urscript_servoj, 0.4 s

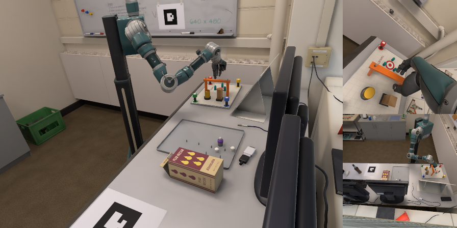R joints 25 28 -16 103 55 -85 -28, 530 -129 898, -1 1 -100, 59 81 0, 35, tips 15 22 125, 24 72 125, 6 72 125, -10 41 60, -22 41 54. Torso joints 725. Base. Camera 174 -1490 1420, 2 87 -49, 99 -8 -10
servoj([0.4382, 0.4903, -0.2707, 1.7921, 0.9653, -1.4895, -0.4837])
rq_move(162)
set_thumb([0.015, 0.022, 0.125])
set_index([0.024, 0.072, 0.125])
set_middle([0.006, 0.072, 0.125])
set_ring([-0.010, 0.041, 0.060])
set_little([-0.022, 0.041, 0.054])
set_torso([0.725])
set_base([0.000, 0.000, 0.0000])

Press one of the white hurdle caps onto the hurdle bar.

servoj([0.2326, 0.5829, -0.0466, 1.9599, 0.8297, -1.4650, -0.2077])
rq_move(159)
set_ring([-0.010, 0.039, 0.064])
set_little([-0.021, 0.039, 0.059])
set_torso([0.726])
